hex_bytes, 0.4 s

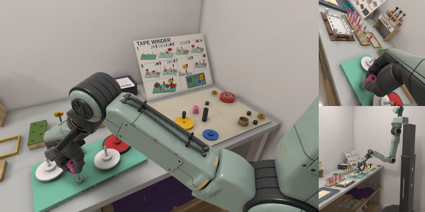R -225 391 321, 0 100 0, -88 0 48, 11, tips 19 40 148, 31 69 150, 8 71 149, -13 52 67. Base. Camera 483, 0 54 84, 100 0 0

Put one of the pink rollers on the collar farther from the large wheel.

7E97D8807800800800FFF800800800800800800800800800800800800800800800
